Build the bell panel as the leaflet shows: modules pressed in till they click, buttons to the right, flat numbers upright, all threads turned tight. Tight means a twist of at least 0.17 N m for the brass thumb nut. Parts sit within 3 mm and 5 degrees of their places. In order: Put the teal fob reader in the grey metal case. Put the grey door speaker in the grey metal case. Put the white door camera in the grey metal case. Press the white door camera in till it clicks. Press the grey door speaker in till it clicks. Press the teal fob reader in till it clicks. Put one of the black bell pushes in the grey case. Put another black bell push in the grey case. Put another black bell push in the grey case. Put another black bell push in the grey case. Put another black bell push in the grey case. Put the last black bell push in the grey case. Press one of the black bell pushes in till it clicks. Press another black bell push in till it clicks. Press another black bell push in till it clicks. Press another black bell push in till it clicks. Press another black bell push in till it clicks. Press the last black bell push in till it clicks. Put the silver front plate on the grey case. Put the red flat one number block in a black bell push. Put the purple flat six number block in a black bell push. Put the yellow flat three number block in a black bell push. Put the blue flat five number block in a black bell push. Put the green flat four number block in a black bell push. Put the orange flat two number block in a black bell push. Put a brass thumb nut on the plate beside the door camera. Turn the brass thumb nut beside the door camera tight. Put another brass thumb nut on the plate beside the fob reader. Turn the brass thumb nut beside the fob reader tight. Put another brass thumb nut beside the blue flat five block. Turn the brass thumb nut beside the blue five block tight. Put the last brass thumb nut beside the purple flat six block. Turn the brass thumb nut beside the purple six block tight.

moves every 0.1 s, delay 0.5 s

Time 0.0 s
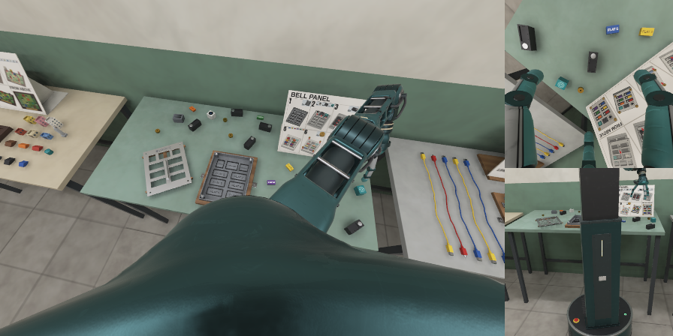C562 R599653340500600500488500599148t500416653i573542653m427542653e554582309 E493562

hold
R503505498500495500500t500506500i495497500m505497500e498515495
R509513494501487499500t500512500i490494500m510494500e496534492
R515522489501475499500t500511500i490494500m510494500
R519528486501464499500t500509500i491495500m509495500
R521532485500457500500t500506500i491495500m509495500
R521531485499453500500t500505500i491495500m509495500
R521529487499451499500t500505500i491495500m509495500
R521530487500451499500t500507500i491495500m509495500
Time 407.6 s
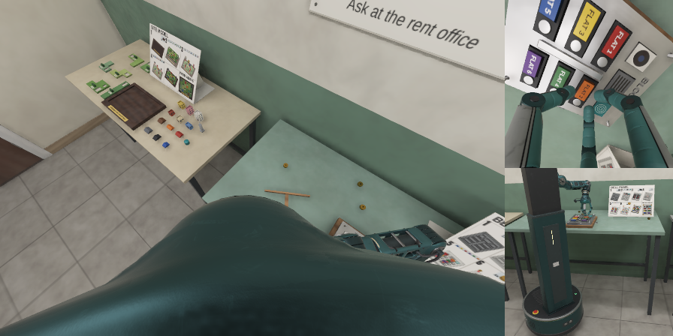C562 R610697252502600500564499577030t500467653i516509652m484509652e557625256 E493562

R466497549499469499500
R468496549499468500500
R470496550500465500500
R471497550500463501500
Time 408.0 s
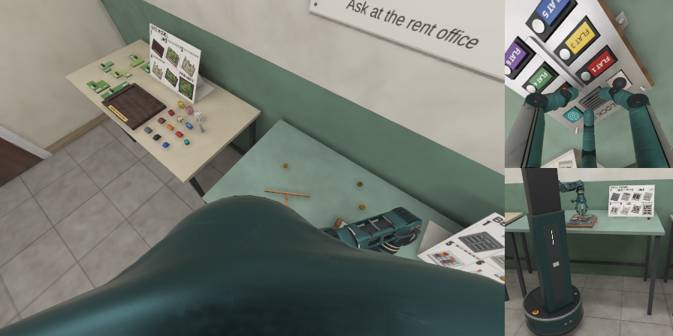C562 R604697265503600502530498596038t500473652i523513652m476514653e545633261 E493562

R472498549499460501500
R474498549499459501500
R474498548500458501500
R474498548500457502500
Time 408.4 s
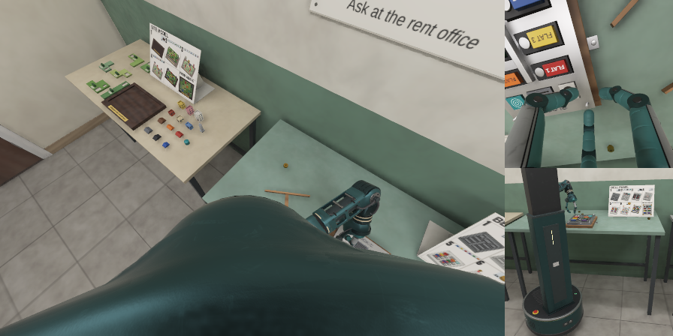C562 R590695286504600501483499599038t500473652i524514652m476514653e530640267 E493562

R474499547499457501500
R474498548499457501500
R474498548499458501500
R473498548500459501500
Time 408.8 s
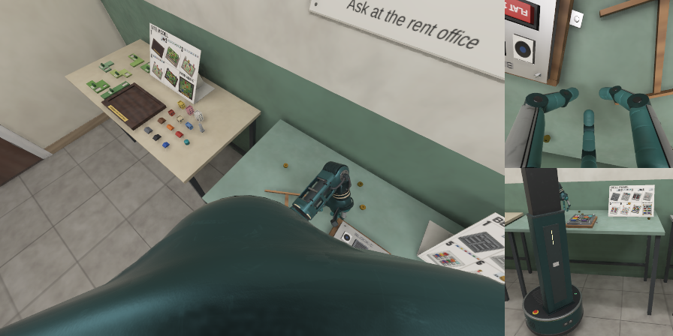C562 R579694306502600501433501574038t500473652i524514652m476514653e521642271 E493562

R472499549500460501500
R472500549500461501500
R472502550501462501500
R471505549502464501500
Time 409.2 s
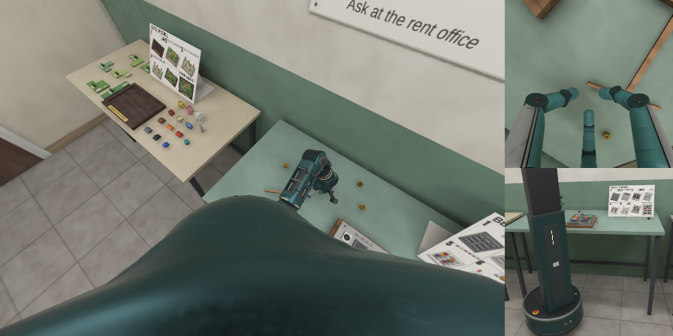C562 R568693326500600499402500521038t500473652i524514652m476514653e516642275 E493562

R474511544503470501500
R479518536503476500500
R488521522502485500500
R495520509501493501500
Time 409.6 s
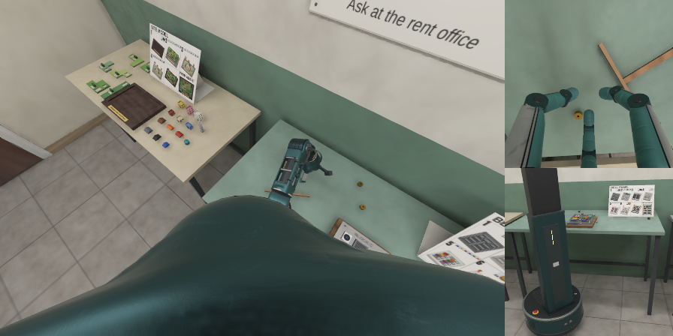C562 R557693347500600497407499464038t500473652i524514652m476514653e514639282 E493562

R500513501
hold
R501500499501500500500
hold
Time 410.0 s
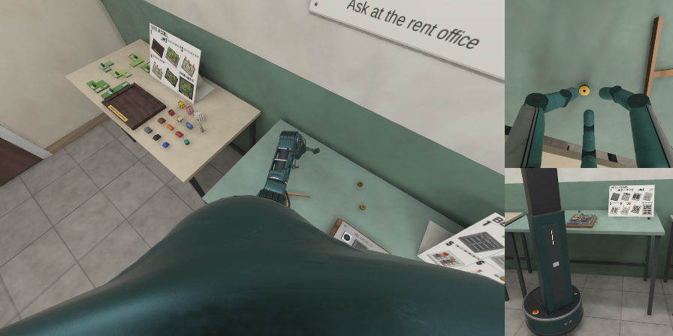C562 R546697365501600499432500427038t500473652i524514652m476514653e513635290 E493562

hold
hold
R500507498
R499514497
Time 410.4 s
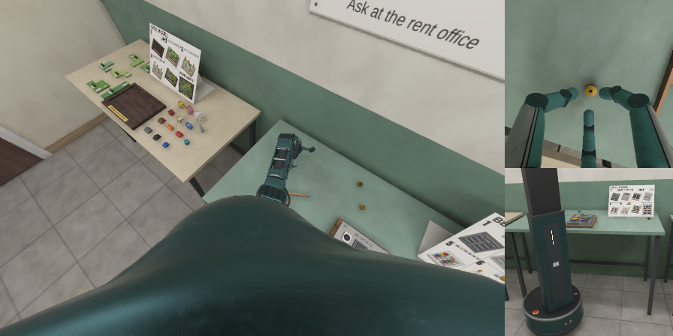C562 R544703367500600500437500422038t500473652i524514652m476514653e513634292 E493562

R499518497
R499517499
R499514500
R500510500
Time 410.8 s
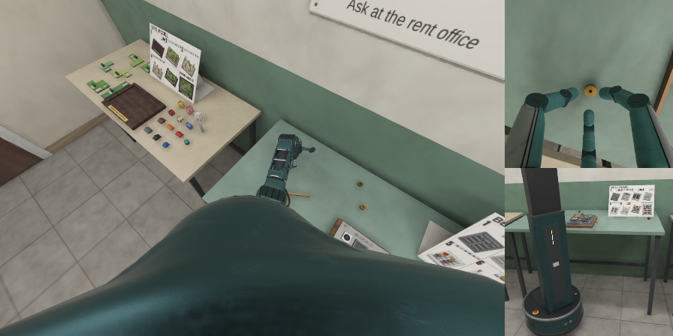C562 R545703367500600500437500422038t500473652i524514652m476514653e513634291 E493562

R500505500
R500502500
hold
hold
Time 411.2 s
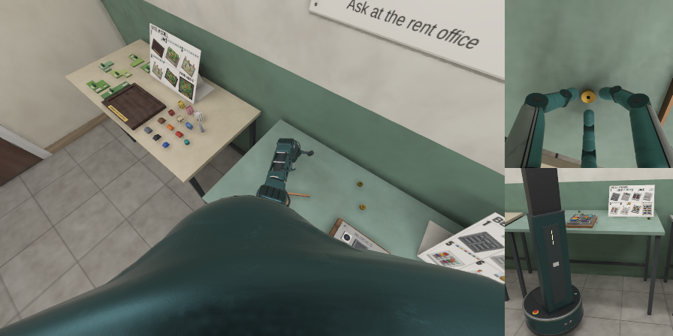C562 R544709366500600500437500422038t500473652i524514652m476514653e513634292 E493562

hold
Rt500505500i496498500m504497500
hold
Rt500505500i496498500m505497500
Rt500505500i496497500m505497500
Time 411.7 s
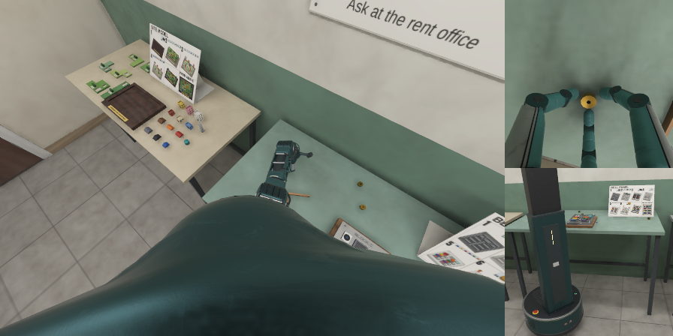C562 R544712366500600500437500422038t500473652i524514652m476514653e514633293 E493562

Rt500504500i496497500m505497500
Rt500504500i496497500m505497500
Rt500505500i495497500m502499500
Rt500501500i498499499m502499499
Rt500512494i484491491m517490490
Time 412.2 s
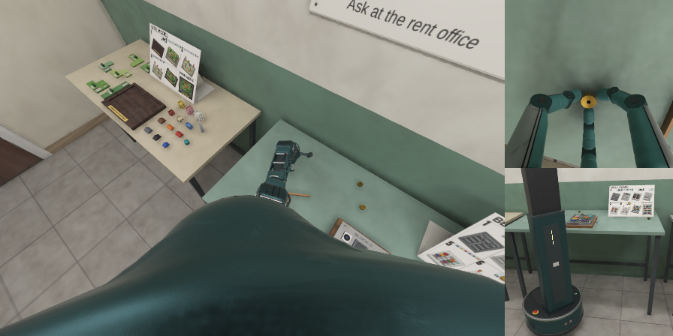C562 R544712366500600500437500422028t500478652i520511652m481511653e513633293 E493562

Rt500521487i473485481m528484480
Rt500522486i472484480m529483479
Rt500521488m527484481
hold
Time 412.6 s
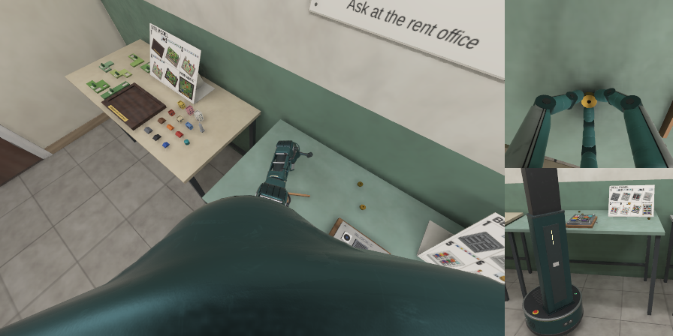C562 R544712366500600500437500422021t500482653i516510653m483510653e514633293 E493562

hold
R500489500
R501477500
R503463497500501500500
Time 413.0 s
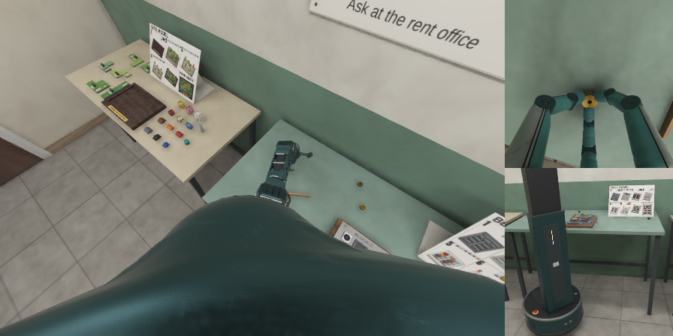C562 R544712366500600500437500422017t500484651i516509652m486508651e513633293 E493562

R507456490500503500500t500521488i470483478m528484480
R518464474499507500500t500524486i467481474m531482476
R529477459498511500500t500527483i464479470m534481472
R536489450498514501500t500528482i463479468m536480470
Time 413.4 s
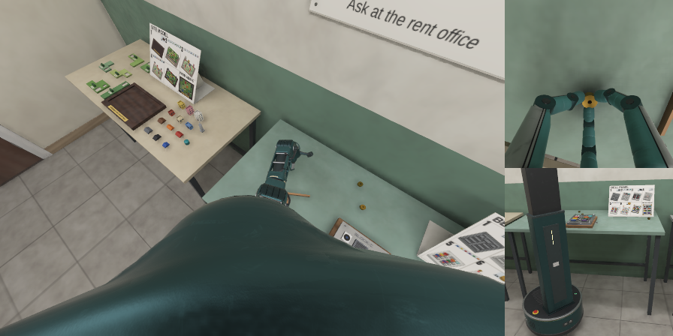C562 R544709366500600500437500422017t500484651i516509652m486508651e513634292 E493562

R537495448499515501500m535480470
R537500447499515500500m535481471
R537501447500516499500
R537501448500516499500
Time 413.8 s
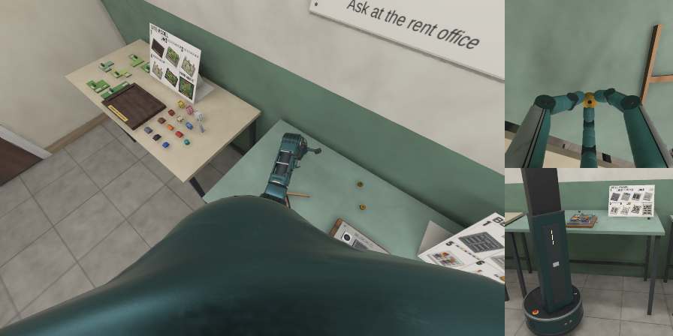C562 R549694359501600500432501427017t500484651i516509652m486508651e513637286 E493562

R537501448500516500500t500525484i465480470m533482474
R537502448499515500500t500526484i464479469m534482473
R537502448499515500500t500527482i463479467m535481471
R537502449500515499500m535481471
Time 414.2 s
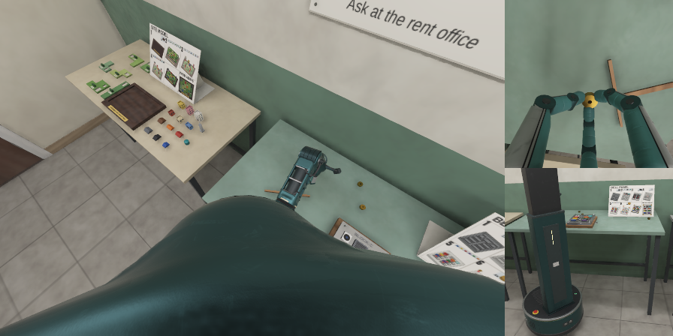C562 R564692338500600500418499443016t500484651i516509652m486508651e515642274 E493562

R536501449500513499500t500527483m535481471
R533501452499511500500i463479468m535481471
R529501458499509500500m535481471
R522501469499506499500m535481471
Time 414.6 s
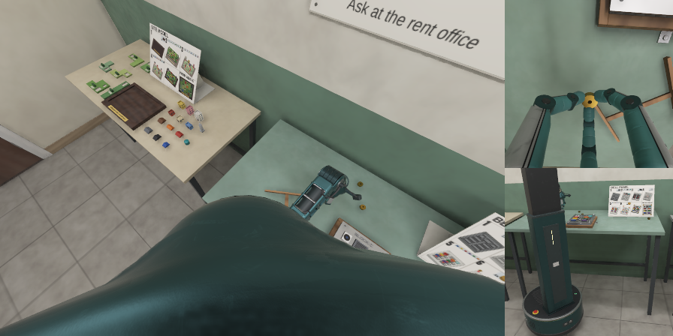C562 R580693316499600500407499463016t500484651i516509652m486508651e516644265 E493562

R516500479499503499500m535481471
R508500489t500522487i468481474m530485478
R502500496500501500500t500519490i471484479m526487483
Rm526487483
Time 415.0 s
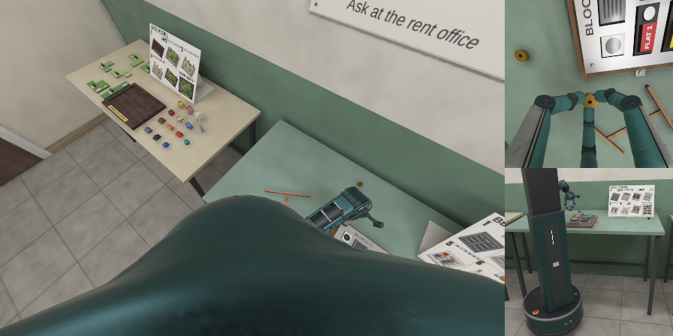C562 R594693296499600501402499480016t500484651i516509652m486508651e520645260 E493562

Rm527487483
Rm527487483
Rm527487482
Rm527487482
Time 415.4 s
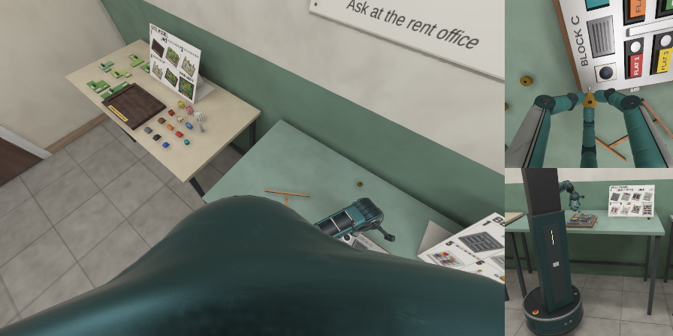C562 R600694288500600500401500484017t500484651i516509652m486508651e523644258 E493562

Rm527487482
Rm527487482
Rm527487482
R500501500500499500500m527487482
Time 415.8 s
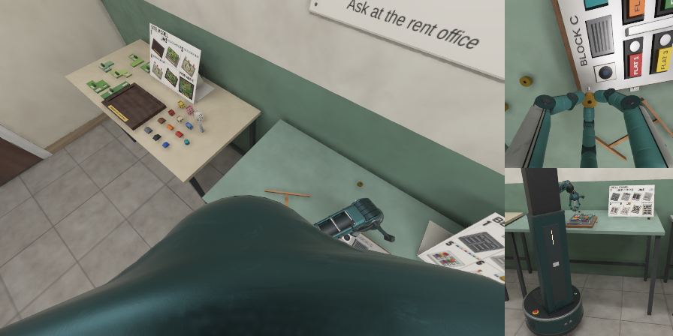C562 R600694288500600500401500485017t500484651i516509652m486508652e523644258 E493562

R500507500500497500500m527487482
R501513500500495500500m527488482
R500514500500496500500m527488482
R500512500m527488482
R500510500m527488482
R500507500m527488482
R500504500m527488482
Ri471483478m527488482
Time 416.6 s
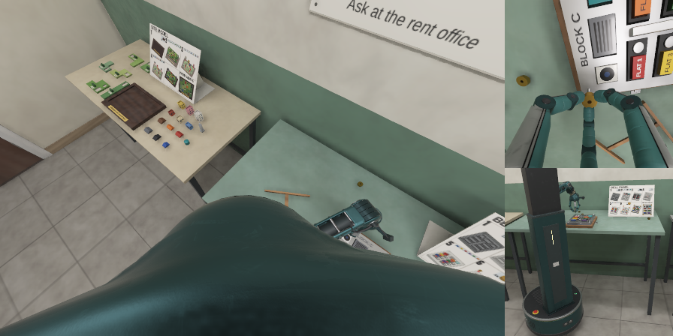C562 R600696288500600500402500481017t500484651i516509652m486508652e523644258 E493562

Rt501522487i468482474m531486478
Rt501522488i469482476m530486480
Rt501519490i471484479m527488483
Rm527488483
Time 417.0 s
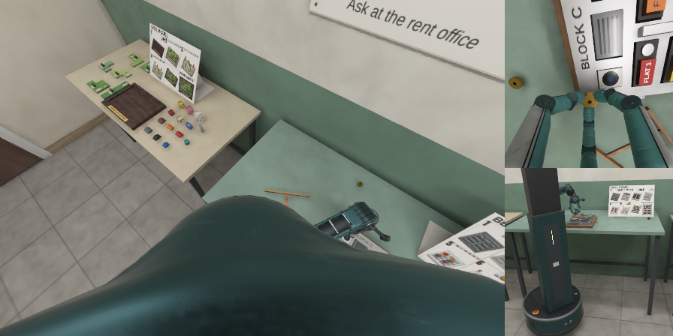C562 R600701288500600500402500479017t500484651i516509652m486508652e522644257 E493562

Rt501519489m527488482
Rt501520489m528488482
R500500500500503500500t501520489m528488482
R500500500500521500500t501519489m528488482
R500501500500541500500t501519489m528488482
R500501500500553500500t501521489i470483477m529487481
R500500500499558500500t501524486i467481473m532485477
R500500500499560500500t501527484i464479469m535483473
R500500500499560500500t501528482i463479467m537483471
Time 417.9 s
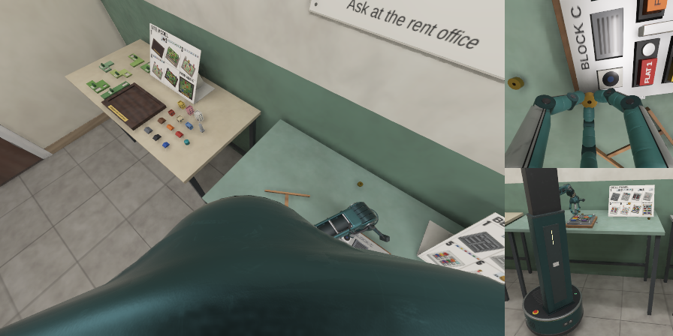C562 R600701288500600500402500481017t500484651i515509652m486508652e522644257 E493562

R500500500500559500500t501528482m536483471
R500500500500559500500t501528482m536483471
R500500500500559500500m536483471
R500500500500559500500m536483471
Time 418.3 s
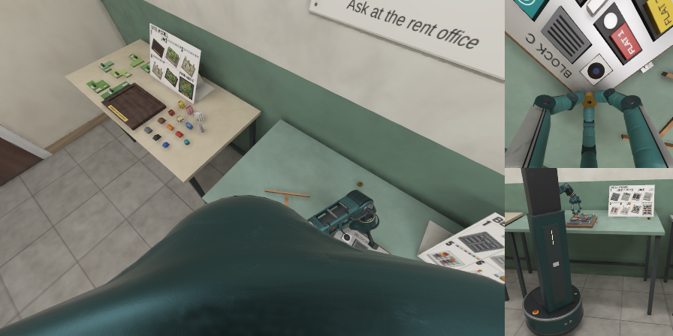C562 R600701288500600501412499547017t500484651i515509652m486508652e527642263 E493562

R500500501500559501500t501527483m536483471
R500500500500559501500t501527483m536483471
R500500500500559500500m536483471
R500500500500559500500m536483471
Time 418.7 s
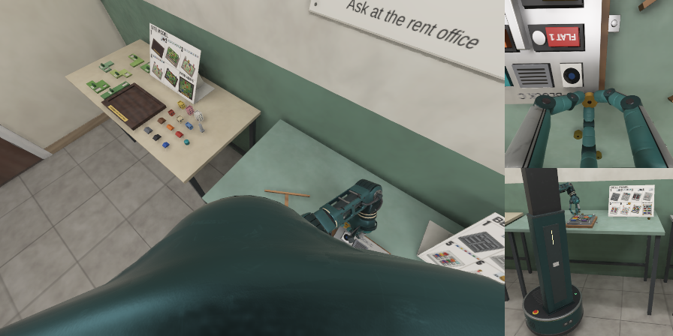C562 R600701288500600501477499597016t500484651i515509652m486508652e540634271 E493562

R500500501500559500500m536483471
R500500501501559500500m536483471
R500500501501559500500m536483471
R500500501501559500500m536483471
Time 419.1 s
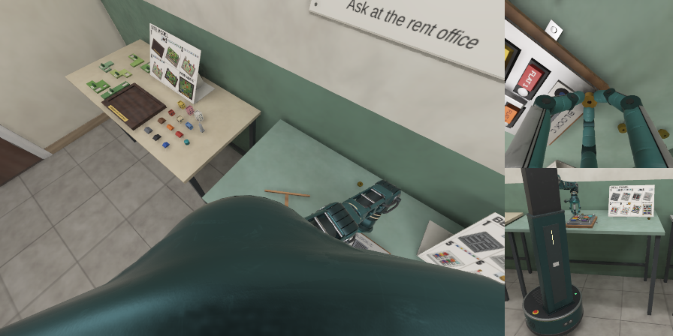C562 R600701287500600500558500582016t500484651i515509651m486508652e554622274 E493562

R500500501500559500500t501527483m536483472
R500500501500559500500t501527483m536483472
R501500501501559499500t501527483m536483471
R501500501501559499500t501527483m536483471
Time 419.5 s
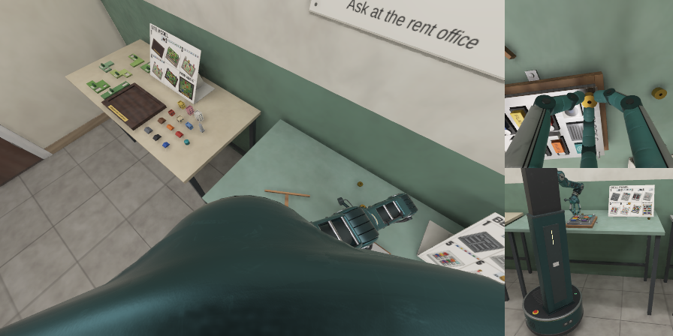C562 R600701287501600499599500511016t500484651i515509651m486508652e559619269 E493562

R500501501500559499500t501527483m536483471
R501501501500560500500t501527483m536483471
R501501500500560500500t501527483m536483472
R500501500500559499500t501527483m536483472
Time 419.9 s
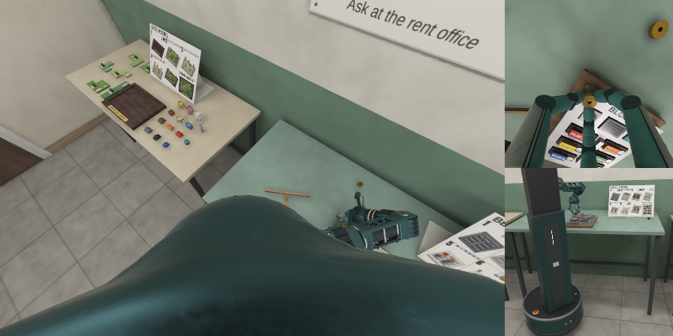C562 R600701287500600499574499433016t500484651i515509651m486508652e550630260 E493562

R500501500500557499500t501527483m536483472
R500501500500555499500t501527483m536483472
R501500500500541499500t501527483m536484472
R501500500500520499500t501527483m536484472
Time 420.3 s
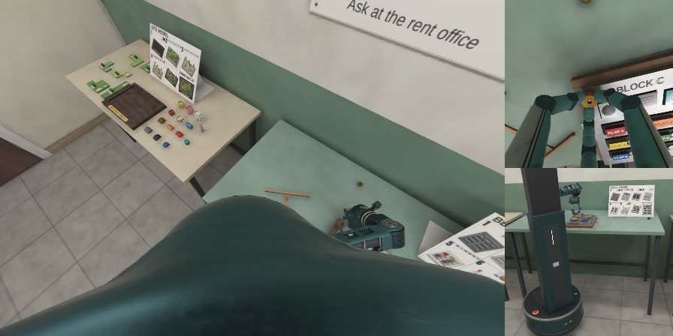C562 R600701288500600499498499400016t500484651i515509651m486508652e536640256 E493562

Rt501527483m536484472
R500500500500500500500t501522488i468481475m530487480
Rt501520489i470482477m528487481
Rt500510495i484491491m515494492
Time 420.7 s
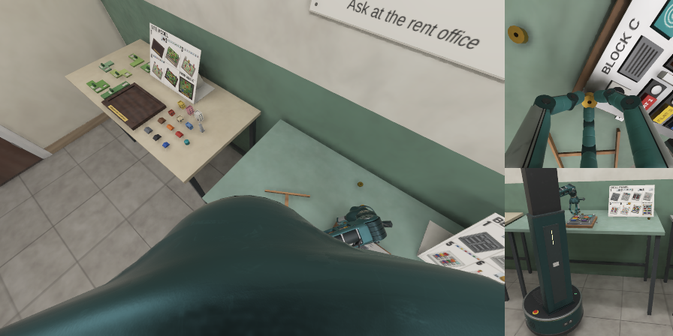C562 R600701288500600500425500433016t500484651i515509651m486508652e524644255 E493562

Rt500501500i499500500m501500500
Rt500499500i501500500m499500500
R500500500t500499500i501500500m499500500
Rt500498499i501500499m499500499
Rt500497499i502501499m498501499
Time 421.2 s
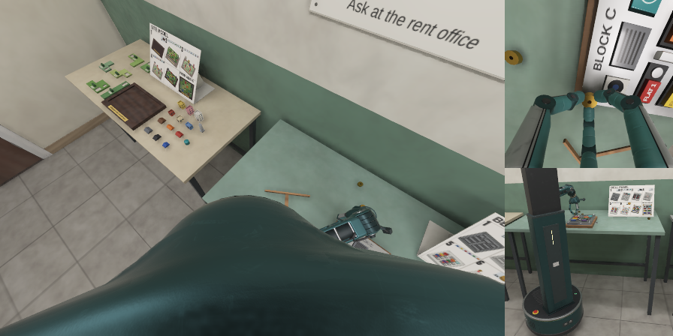C562 R600701288500600500415500447017t500484651i515509652m486508652e523644256 E493562

Rt500497499i502501499m497501499
Rt500499500i502501500m498501500
Rt500499501m497502501
Rt500498501i501501501
R500499500
R500497500t500498501
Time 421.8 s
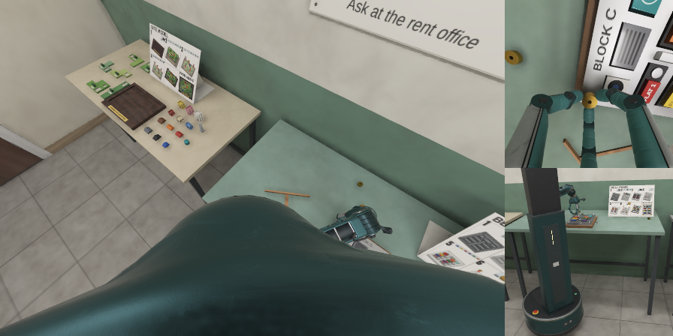C562 R600701288500600500415500447025t500480651i519511651m483510652e523644256 E493562

R500496500500487500500
R500496499500466501500
R500497498500450501500
R501498499501444500500
R501499500501441500500
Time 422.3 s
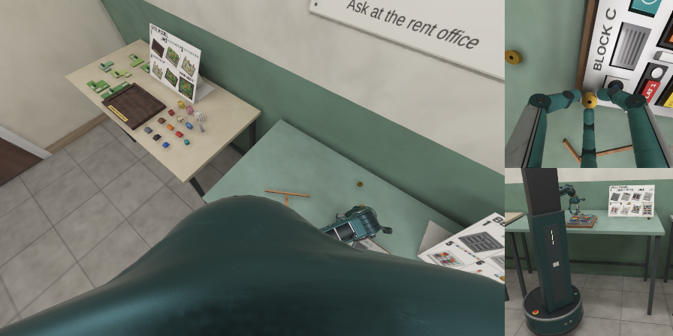C562 R600701288500600500415500447030t500477652i521512652m480512652e523644256 E493562

R501499500501440500500
R501499500500441500500
R501500500500441501500
R500500500500441501500
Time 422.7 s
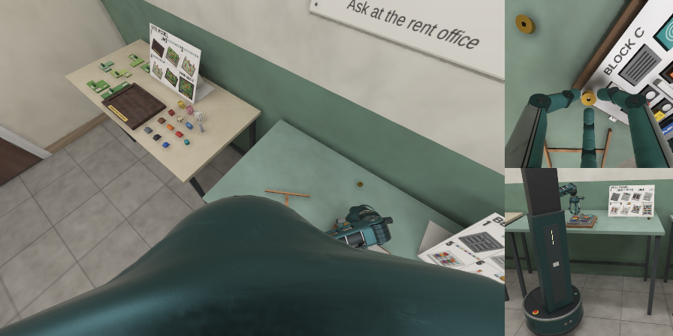C562 R600700287500600499451499413031t500476653i521512652m480512652e527643255 E493562

R500499500500441501500
R500500501500441501500
R501499501499440503500
R500499501499441503500
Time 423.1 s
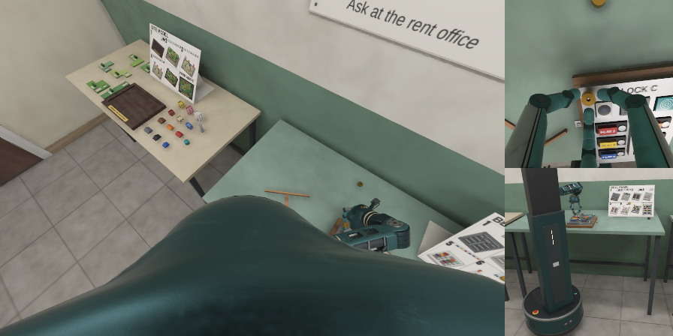C562 R600699287501600500533499406031t500476653i521512652m480512652e539638256 E493562

R500498501500441501500
R499500500501441500500
R499500500501441501500
R500500501500441500500
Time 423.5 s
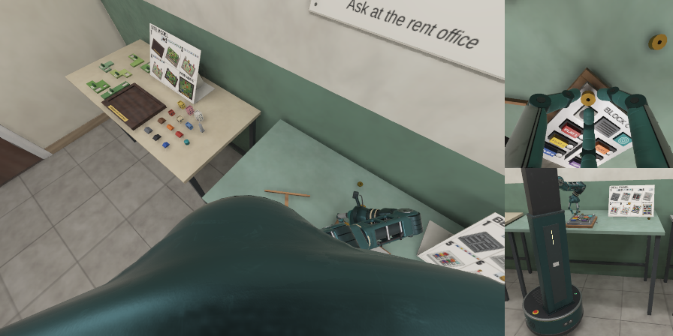C562 R600700287500600500593500462031t500476653i521512652m480512652e553627262 E493562

R500500501501440498500
R499501500501440498500
R499500500501441498500
R500500500500441498500
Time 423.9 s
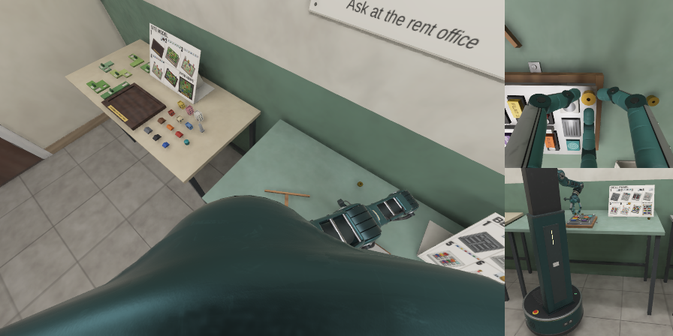C562 R600700287498600500589502545031t500476653i521512652m480512652e561616271 E493562

R499500500500441499500
R499501500500440499500
R499501500500441499500
R499501500500441500500
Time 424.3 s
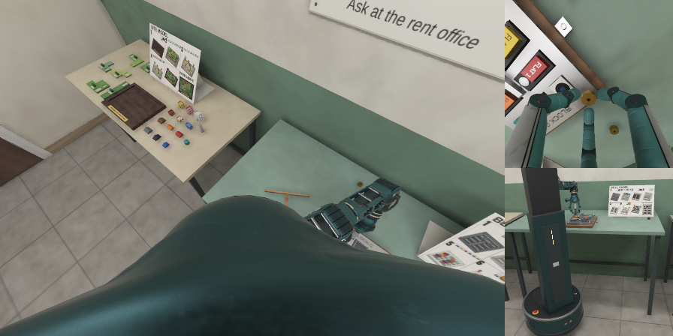C562 R600699287499600500525500597031t500476653i521512652m480512652e550625274 E493562

R500500500501441500500
R500501499501442500500
R500503499501444499500
R500504500501452499500
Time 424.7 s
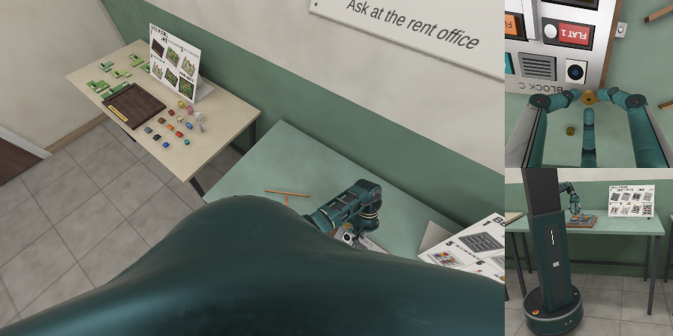C562 R600699287499600500444500583031t500476653i521512652m480512652e536636269 E493562

R501503500501472499500
R500501500501490499500
hold
R500500501501500500500
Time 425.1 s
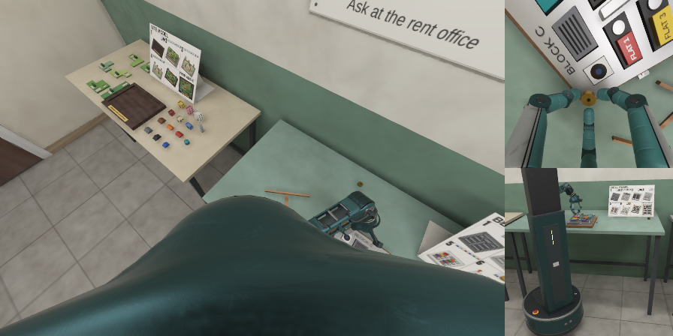C562 R600700287499600499401499514031t500476653i521512652m480512652e525643261 E493562

hold
R500500500
Rt500504500i497498500m503498500
Rt500505500i496498500m504498500
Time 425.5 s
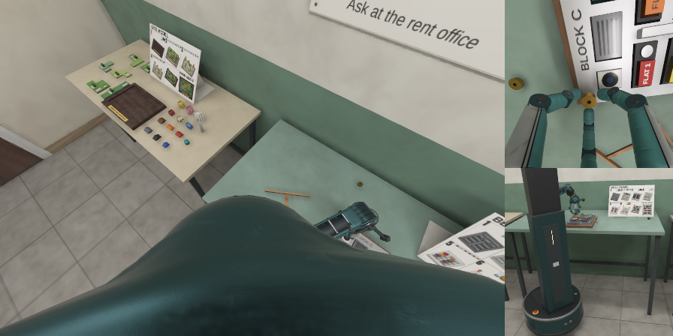C562 R600701287501600499402500479031t500476653i521512652m480512652e522644257 E493562

R499501500t500505500i496498500m504498500
Rt500505500i496498500m504498500
R500501500500506501500t500505500i496498500m504498500
R500500500500526501500t500502499i498499499m502499499
R499501500500544501500t500514493i482490490m517490490
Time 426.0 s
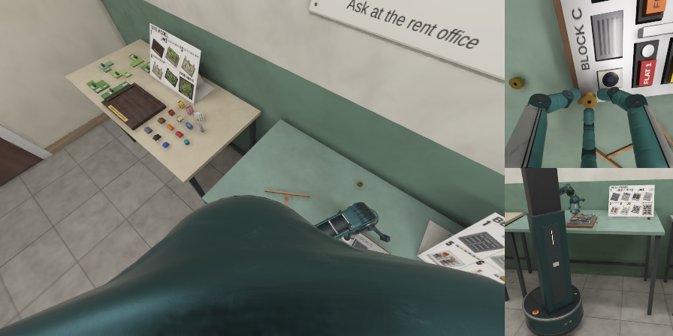C562 R600701288500600500402500479030t500477653i520512652m480512652e522644257 E493562

R499501501499554500500t500525484i470482477m531482477
R500500501499558500500t500532479i464479469m537479468
R500499501499560500500m536479469
R500499502499560500500t500529481i465480471
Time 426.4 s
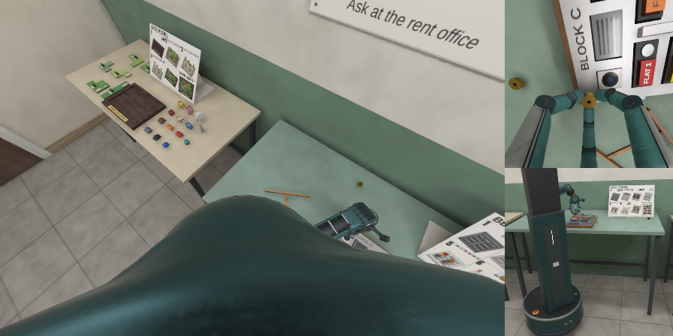C562 R600701287500600500402500482021t500482653i517510653m484509653e522644257 E493562

R500499502499560500500
R501499502499559500500
R501499502500559500500
R501499501500560500500
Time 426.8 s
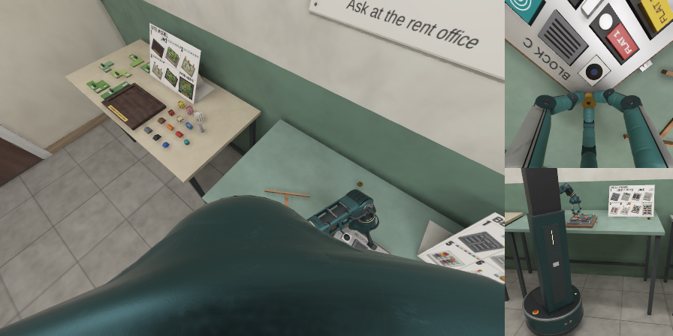C562 R600701287499600500414499550017t500484652i514508651m485509652e527642263 E493562

R502499501500560501500
R502498501500559501500
R502498501501559501500
R502499500501560500500
